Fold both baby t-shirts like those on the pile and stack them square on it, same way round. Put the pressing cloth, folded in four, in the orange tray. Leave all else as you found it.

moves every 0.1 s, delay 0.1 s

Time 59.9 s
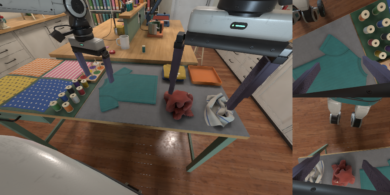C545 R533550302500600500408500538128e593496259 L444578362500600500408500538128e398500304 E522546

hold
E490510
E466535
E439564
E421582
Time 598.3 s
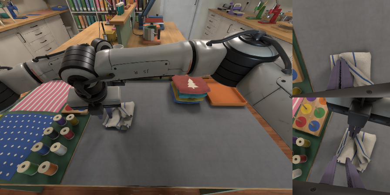C545 R461591317485596526597509521029e547525305 L462606343501599488600499500002e407544299 E500546

R517497501501492495500
R516498501501492495500
R515499501501492496500
R514499501500492497500
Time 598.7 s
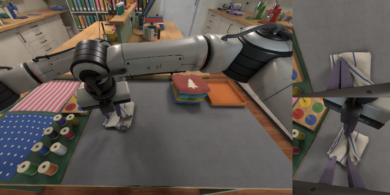C545 R469590317488596526594503533029e552523305 L462606343501599488600499500002e407544299 E500546

R513500501499492498503
R511500501499491498500
R510501501499491499504
R510501502498491499500
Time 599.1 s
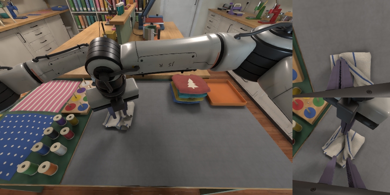C545 R474590318488596524589500545033e558524305 L462606343501599488600499500002e407544299 E500546

R511501503498491499500
R510501503498492499500
R510502502498492499500
R508502502499492499500
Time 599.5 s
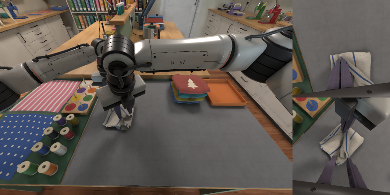C545 R479590319487597519583500556033e564525306 L462606343501599488600499500002e407544299 E500546

R507502503499494499500
R505501502499495499500
R504501502499496499500
hold
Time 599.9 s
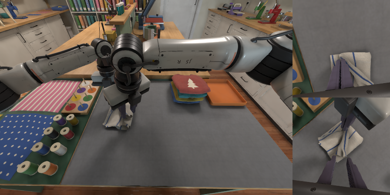C545 R482591320486598516577500564033e566526306 L462606343501599488600499500002e407544299 E500546

hold
R500500500
hold
R500500501
R500503504
R500507507500500500496
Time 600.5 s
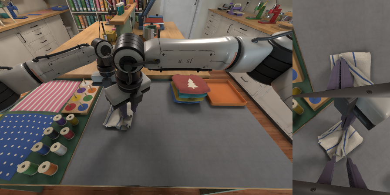C545 R482591320486598516576500565033e566526306 L462606343501599488600499500002e407544299 E500546

R500510508
R500511509
R499512507
R498513505
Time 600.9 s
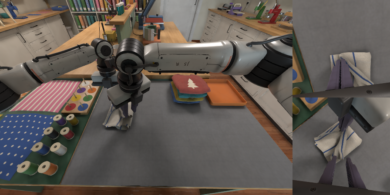C545 R482595324486598516576500565029e566529306 L462606343501599488600499500002e407544299 E500546

R498514504
R498514504
R498513503
R498511501
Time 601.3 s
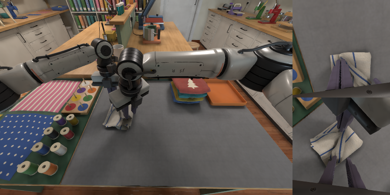C545 R481601325486598516576500565029e565532306 L462606343501599488600499500002e407544299 E500546

R499506500
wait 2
R500500500500500500496
R499500500500500500493
R498500499
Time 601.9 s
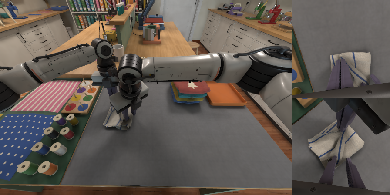C545 R481604326486598516576500565029e564533306 L462606343501599488600499500002e407544299 E500546

hold
R499500499500500500490
R499500499500500500492
R499500499
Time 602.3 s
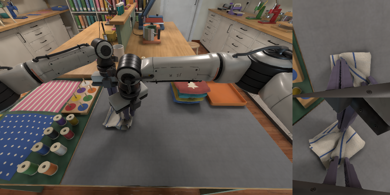C545 R480604325486598516576500564014e564533306 L462606343501599488600499500002e407544299 E500546

R499500499500500500486
R498500499
R498500498
R498500499
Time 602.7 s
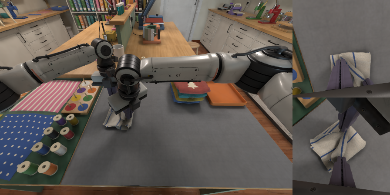C545 R479604324486598516576500565001e563533307 L462606343501599488600499500002e407544299 E500546

hold
hold
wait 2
R500498500500501500500
R499495500501502500500
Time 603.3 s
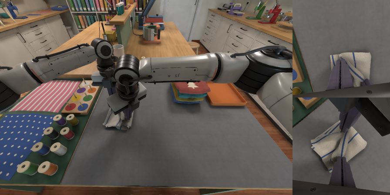C545 R479604324486598516577500564001e563533307 L462606343501599488600499500002e407544299 E500546

R497493500501503500500
R496492499500504500500
R496491499500505500500
R495491499501506500500
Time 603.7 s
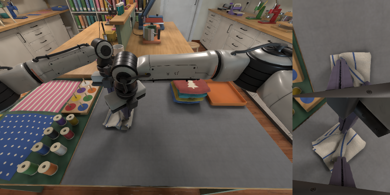C545 R478600324487598517580500560001e561531306 L462606343501599488600499500002e407544299 E500546

R495494499501507500500
R495497499501507500500
R495500498501506501500
R495501498501506501500
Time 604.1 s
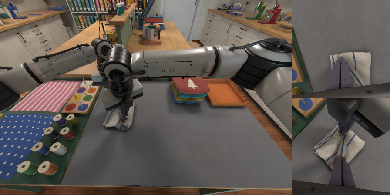C545 R476598323489597520585499552001e558530306 L462606343501599488600499500002e407544299 E500546

R495500498500507500500
R495500497500507500500
R494500497501506500500
R495501497501506500500
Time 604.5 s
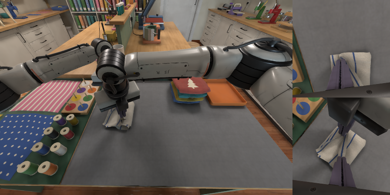C545 R473598322490597522590500543001e555529306 L462606343501599488600499500002e407544299 E500546

R494500497501507500500
R494500497501507500500
R495500497501506501500
R495501497500506501500
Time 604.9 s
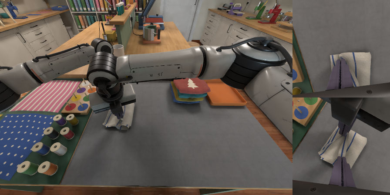C545 R471598321492597524594499534001e551529306 L462606343501599488600499500002e407544299 E500546

R494501497500506500500
R494501497501506500500
R494501498501507500500
R494502498500507500500
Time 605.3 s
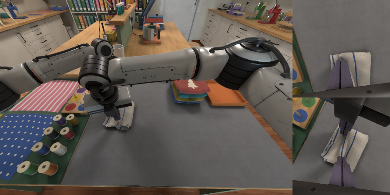C545 R468599320494596526597500525001e547529305 L462606343501599488600499500002e407544299 E500546

R494503497500506500500
R494504498500506500500
R494506498500507500500
R493507498500507500500
